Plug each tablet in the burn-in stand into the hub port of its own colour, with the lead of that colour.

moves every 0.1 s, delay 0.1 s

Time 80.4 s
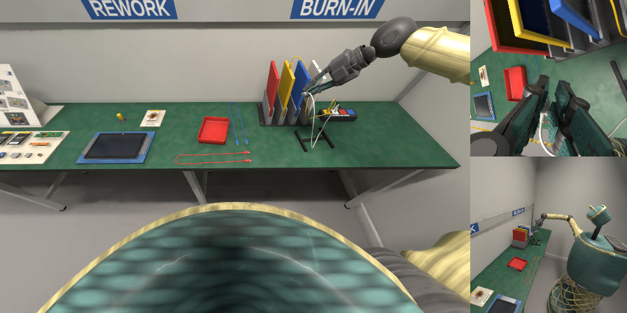C554 R571582393446580526560558445012e674544281

R527477538478519507500
R527479538477519506500
R528481538477519505500
R528483538477518503500
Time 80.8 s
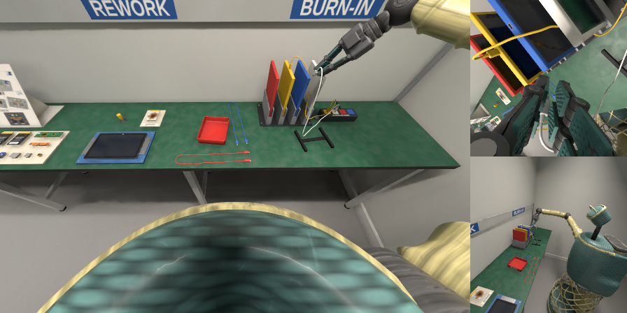C554 R583572410444582513535538414012e665534293

R527484539477518503500e473484538
R526490541476518502500e469488542
R524500541477517501500e466492544
R515513533485512500500e474500536
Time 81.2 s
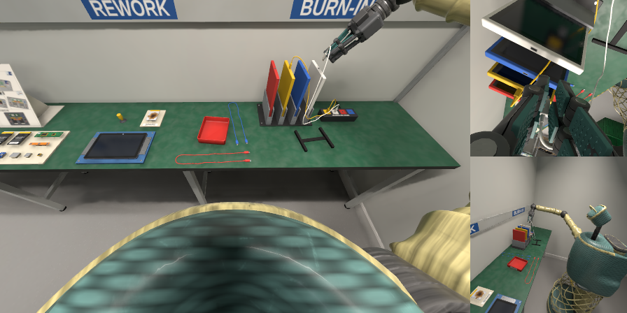C554 R595568428442581498509504400012e652529311

R506523523493506499500
R501522514
R499517509
R499509504
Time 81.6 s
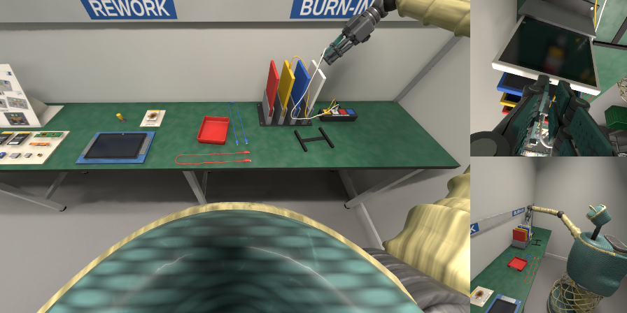C554 R596576436442581496504497400012e647531319

hold
hold
hold
hold
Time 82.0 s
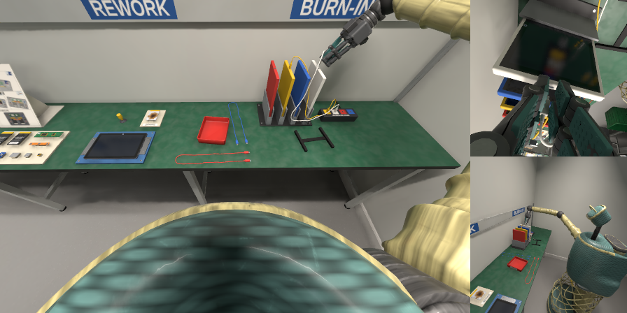C554 R596577436442582496504498400012e647532319

hold
hold
R500501500
R501502499
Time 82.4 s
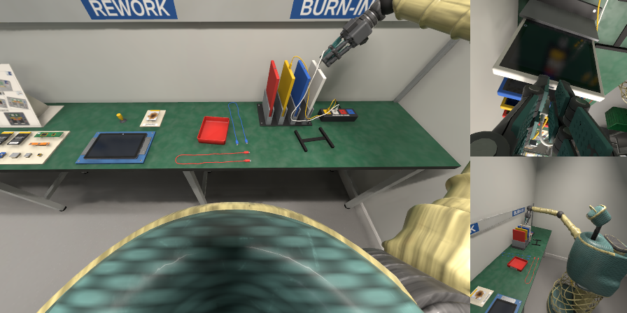C554 R596577436442582496504498400012e647532319

R502503498
R502503498
R501503499
R500503500
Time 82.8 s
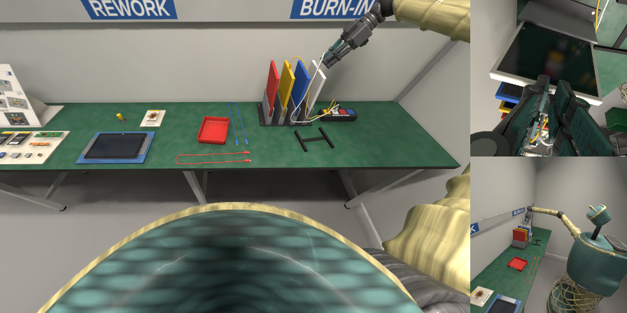C554 R597579436442582496504498400012e647532319

R499503500
R499503499
R499502499
R500502499
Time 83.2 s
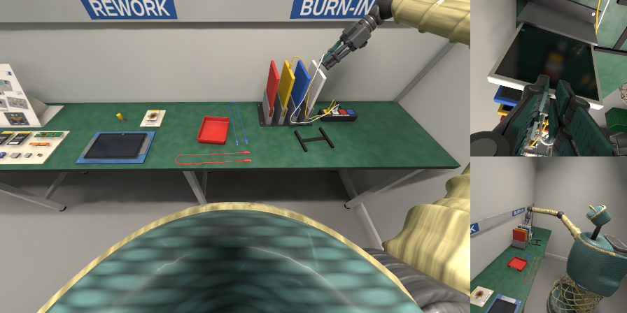C554 R597580436442582496504498400012e648533318

R499503500
R499504500
R499505500
R500507500
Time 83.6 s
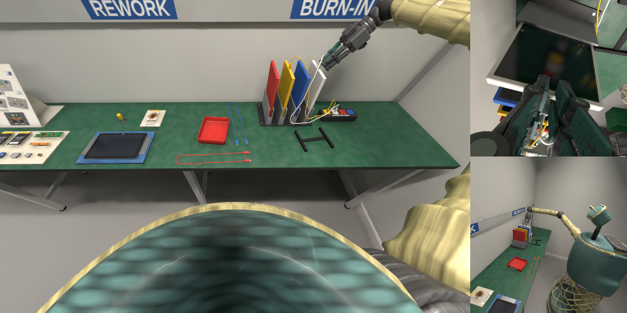C554 R597581436442581496504498400012e648533319

R500509500499500499500
R499510500
R499509500
R499509500
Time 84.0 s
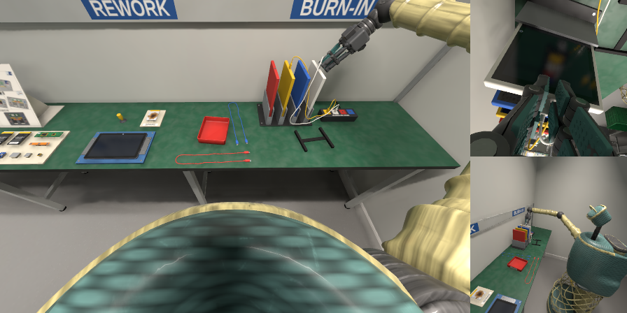C554 R598582436441581496504498400012e648534319

R499510500
R499511500
R500501501500500500500
R500501501499500499500
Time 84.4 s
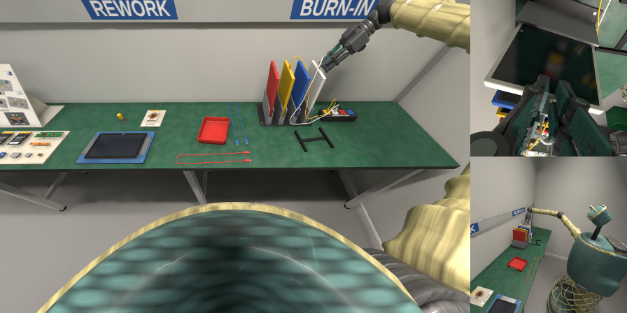C554 R598582436440580496504498400012e649534319

hold
hold
hold
hold
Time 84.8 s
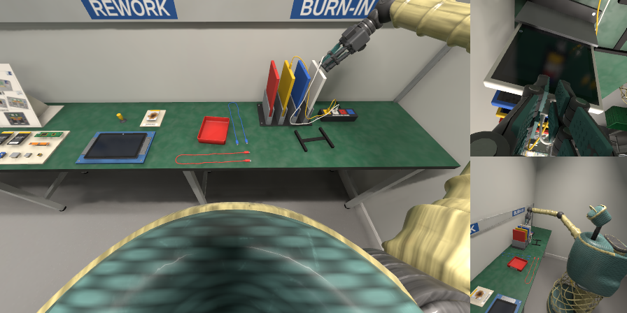C554 R598582436441581495504497400012e648534319

R499500500500500498500
R498499500
hold
hold
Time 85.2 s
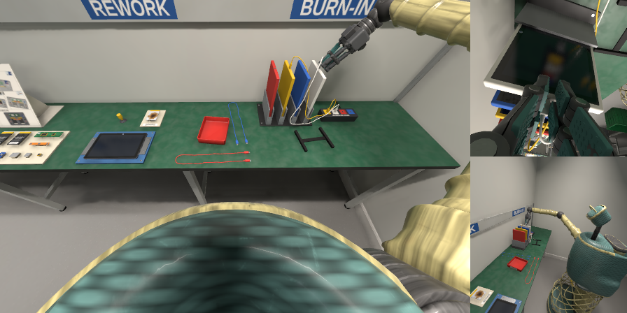C554 R597582436442582495504497400012e648533319

hold
R499499500500500500520
hold
hold
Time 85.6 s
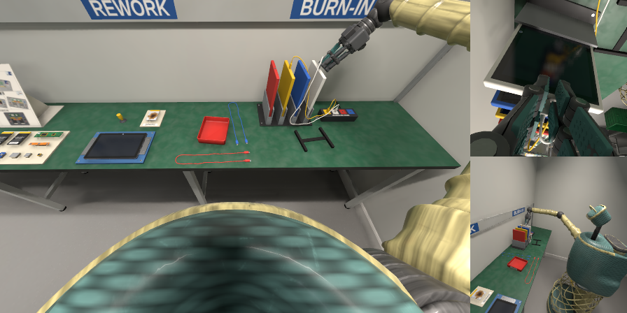C554 R597582436442582495504497400023e647533319

hold
hold
hold
R504493500
R512481500
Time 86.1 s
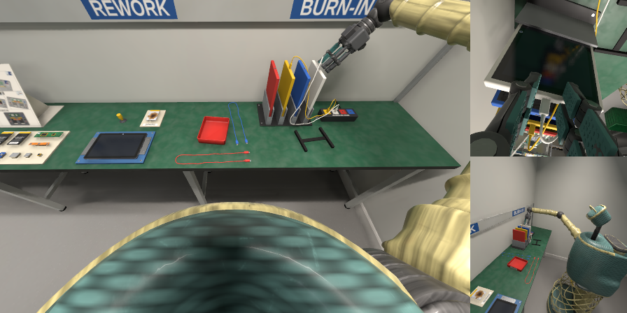C554 R598581436442582495504497400032e647533319

R519468501
R523458501
R519454499
R511452495
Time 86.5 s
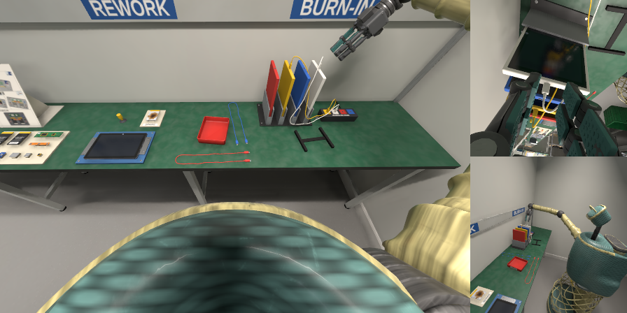C554 R607564436442581496504497400032e645528318

R498458483500500497500e503484487
R484470468499501493500
R476481458499501489500
R473486455499500486500
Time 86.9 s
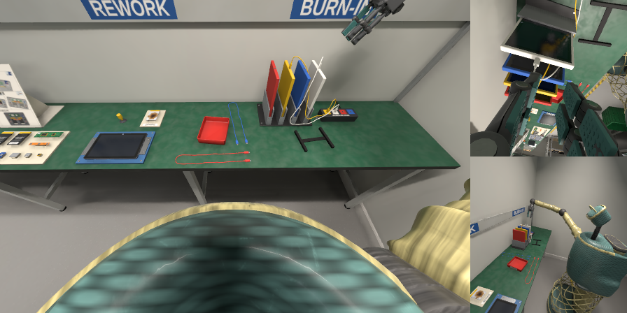C554 R603551424450587496502497400032e649519308

R471492455499500485500
R469498456498500485500
R468506459498500485500e501483481
R467515463498500484500e498486488
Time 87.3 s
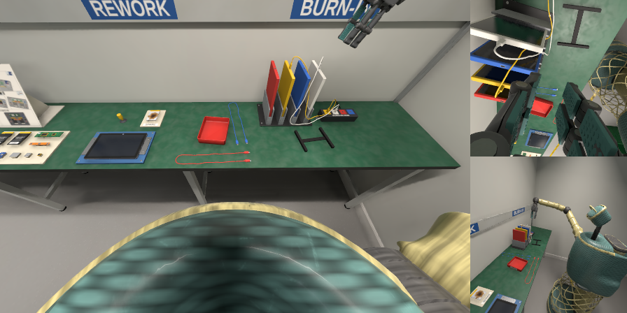C554 R590550405472596495501495400032e652510297

R466524467498500484500
R466529472498499485500
R468533476498499485500
R469537480499499485500e481485512
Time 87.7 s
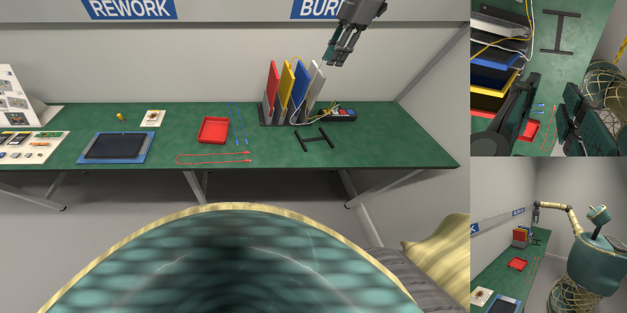C554 R576563391495600494500494400032e647503296

R470540483499499485500e478486517
R471541486499499485500e472485521
R470542487500499485500e468485525
R469541487500499486500e464486527
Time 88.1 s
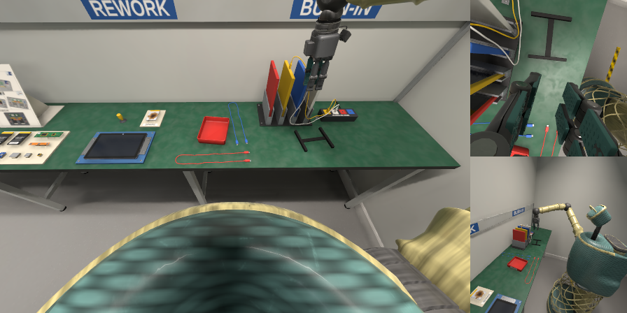C554 R564581384519598493500493400032e635497305

R469540486500499486500e459486529
R468540485501498486500e454488531
R466537484501498487500e450490532
R465536483501499487500e445493533
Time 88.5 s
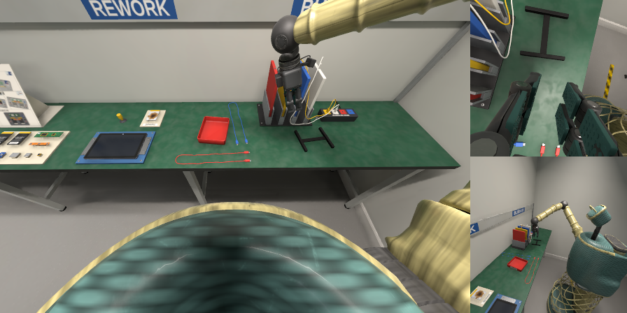C554 R550599377539592495501494400032e614491318

R464534482501498487500e441495532
R462531480501498487500e436498531
R460527479501498488500e433500528
R458524477502498488500e430502525
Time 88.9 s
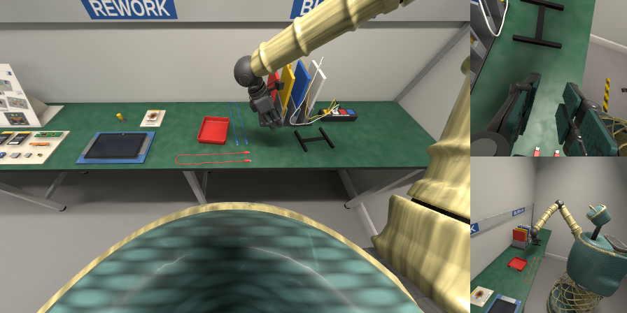C554 R534613368557582498502496400032e586490331

R457522476502499488500e428505522
R456520475502499488500e427508518
R458521475502498488500e427513515
R460525476502498488500
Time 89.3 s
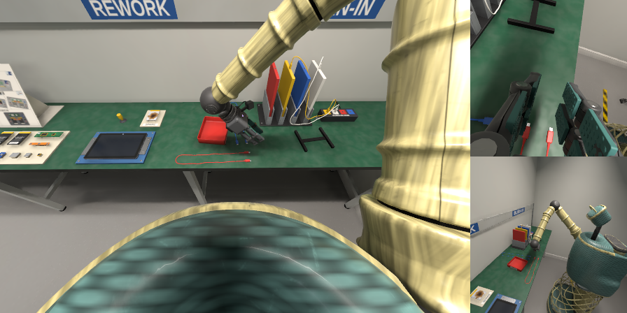C554 R515623357572569503505499400032e553494340

R470529480501499490500
R486532487501499492500e455526512
R499529494501500495500e474523511
R505522498e489516508
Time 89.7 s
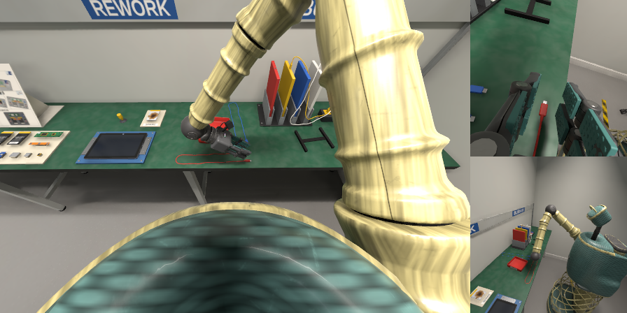C554 R508636351581559505506500400032e531504344

R505513499500500500500e499509505
R503505499
hold
hold
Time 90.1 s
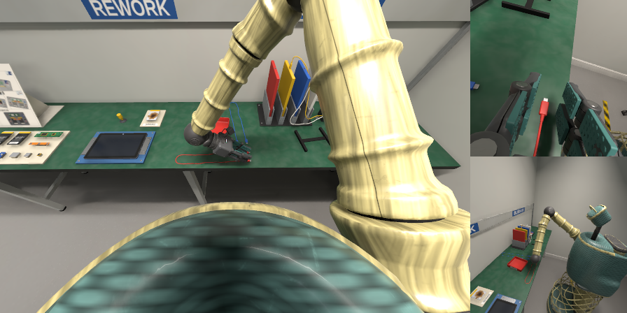C554 R509639351581559505506500400032e531506345

hold
R500501500500500500487
R502503500500499500500
R503504499
R503504499
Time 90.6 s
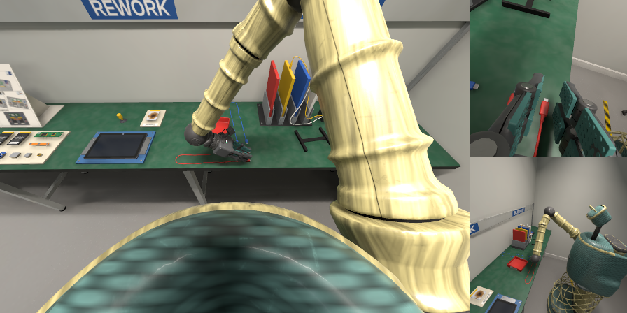C554 R510640351581559505506500400019e531506346

R503504499
R503504499500499500500
R503504499
R502504499
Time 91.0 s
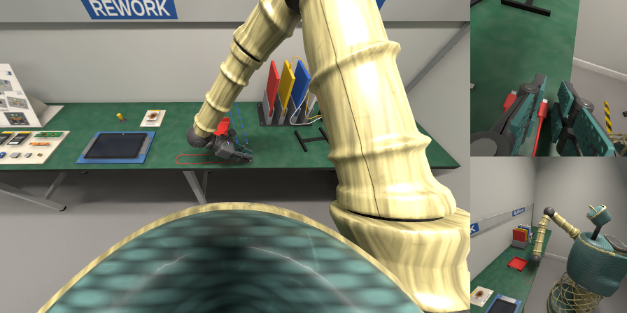C554 R511642350581559506507500400019e530507346

R501504499
R501504499
R500504500
R500504500
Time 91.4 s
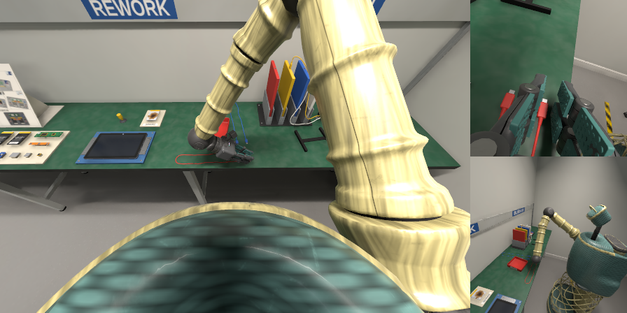C554 R512644350581559506507500400019e530508347

R500504500
R500503500
R500500500
hold
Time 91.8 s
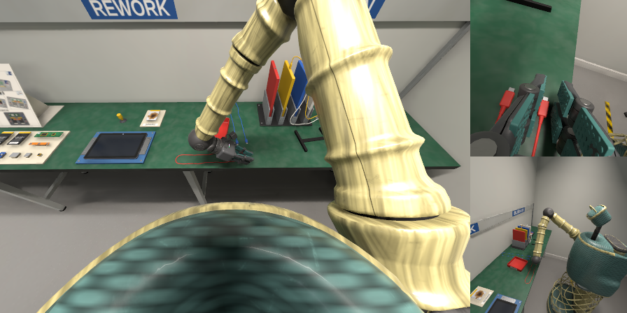C554 R512645350581559506507500400019e529509347

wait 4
R500500500500500500481
hold
R500499500
hold
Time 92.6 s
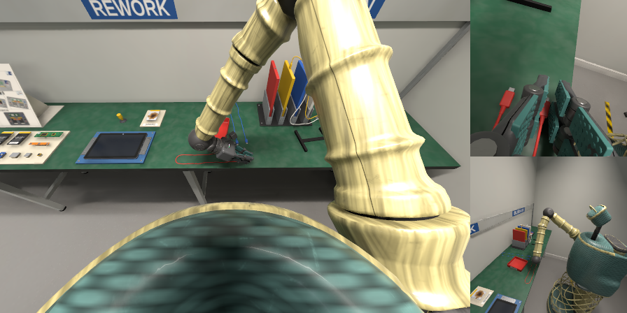C554 R512645350581559506507500400012e529509347

hold
hold
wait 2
R500485499505503500500
R500470500512506501500
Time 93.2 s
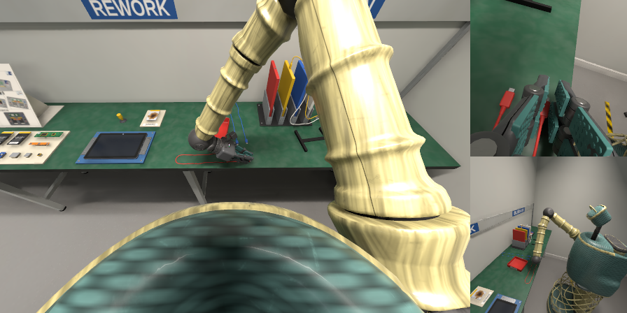C554 R512643350581559506506503400012e529506345

R502459504520512503500e508461476
R506456511527518504500e510459472
R509459521531521505500e509461470
R511463528531521505500e507467472
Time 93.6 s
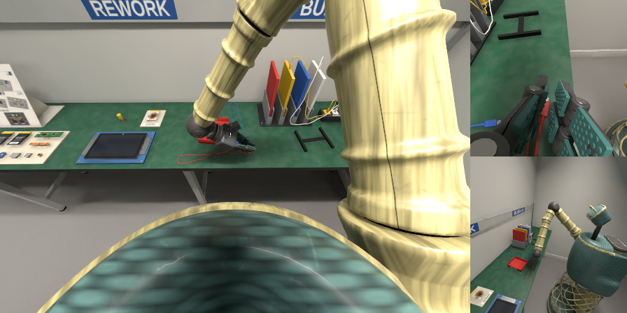C554 R514625355579561510481540410012e533489333

R512466533530521505500e506472475
R512469535530521506500e506476478
R513470536530521506500e505480480
R512470536529522507500e504482481
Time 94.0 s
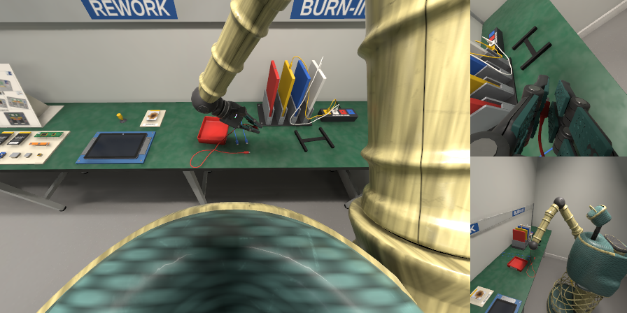C554 R519610371576563513451570448012e536478323

R512472536528523508500e504485484
R512472537528524507500e503488487
R512472538527524507500e503491490
R512472538527525508500e502493491
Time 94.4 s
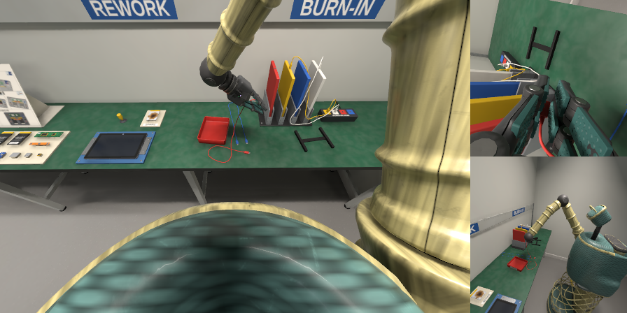C554 R524598387573567512432574501012e538473318

R512473537526526508500e502495494
R511472537525526508500e501497496
R511471537523526508500e500498498
R511470536523527507500e499500500
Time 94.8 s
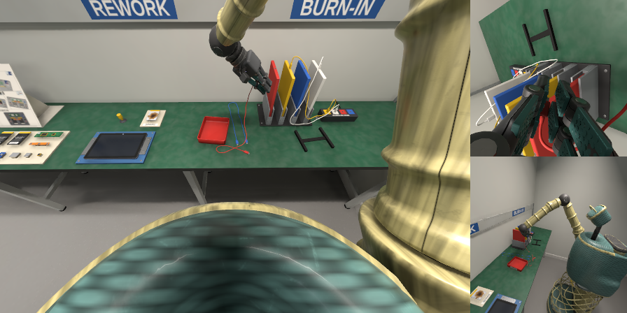C554 R529586404568572509435554554012e539471316

R510469535522528507500e499501501
R510470534521528507500e498503503
R509473536521528507500e496507508
R508480537520529506500e495512513
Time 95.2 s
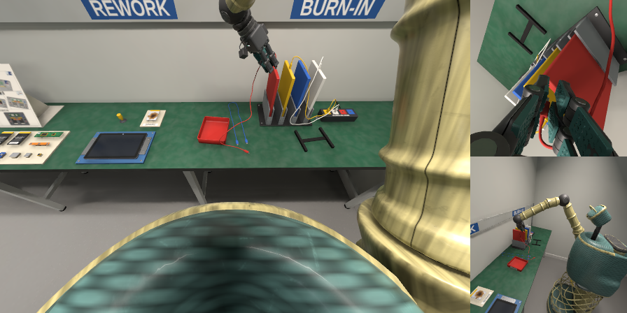C554 R533573420563578505464524590012e538473318

R505500532518527505500e492518519
R502520525515523504500e490520520
R501523517509514502500e492517517
R500516510504505501500e497511511
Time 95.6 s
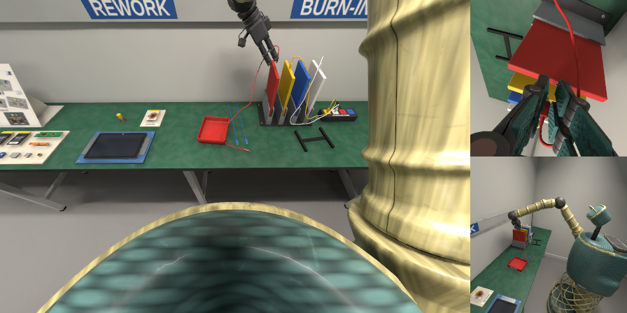C554 R535577431559581501496502600012e535481326

R500508503
hold
hold
R499500500
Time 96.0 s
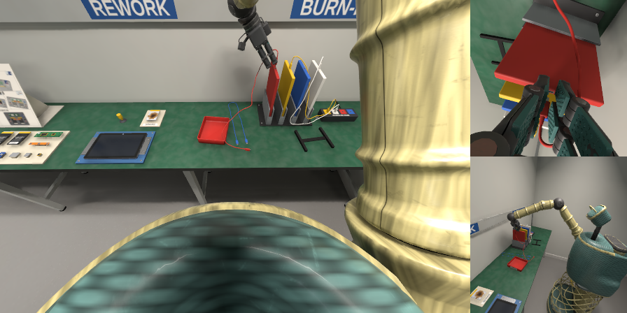C554 R535579433558581501497501600012e535482328

hold
hold
hold
R500501500
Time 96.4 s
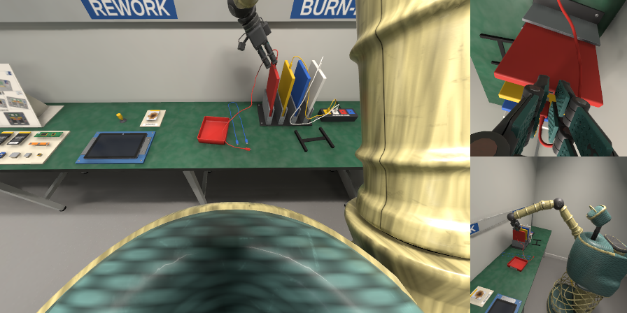C554 R535579433558581501496501600012e535482328

R501503501
R502504502
R502503502
R501503502
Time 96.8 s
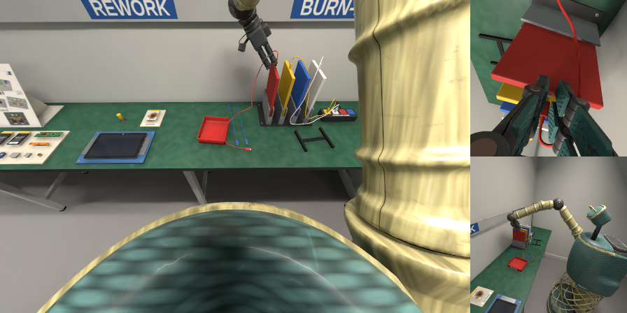C554 R535580433558581501496501600012e535483329

R500503501
R500503500
R500502499
R499502499
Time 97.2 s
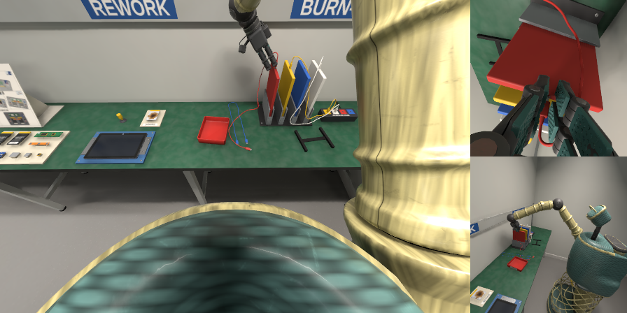C554 R536582434558581501496501600012e535484329

R499503500
R500504500
R500505500
R500506500
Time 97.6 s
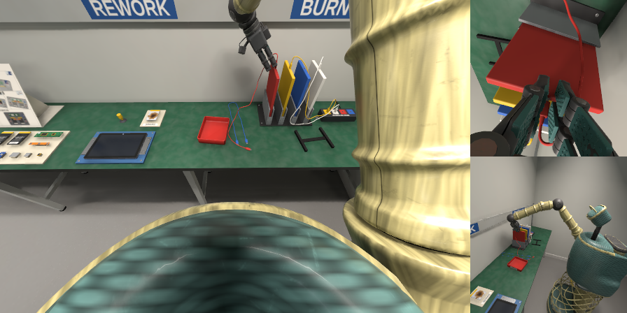C554 R535582434559581502496501600012e534484330

R500508500
R500509500
R500510500
R501508500
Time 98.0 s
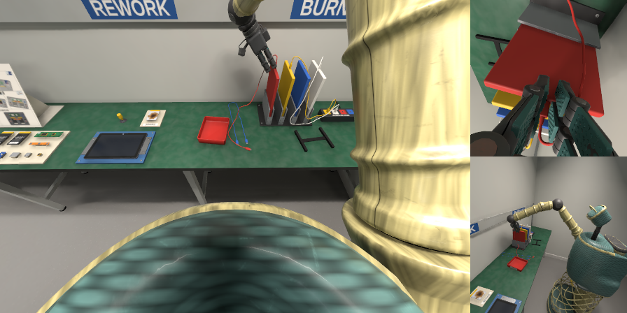C554 R535584434559580502496500600012e533485330

R501510500
R501511500
R500501501500500500500
R501501501499500501500
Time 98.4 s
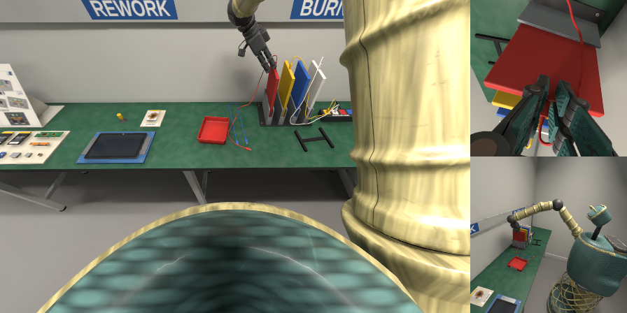C554 R535584434560580502496500600012e532485330

hold
R501501500
R500501500500500501500
hold
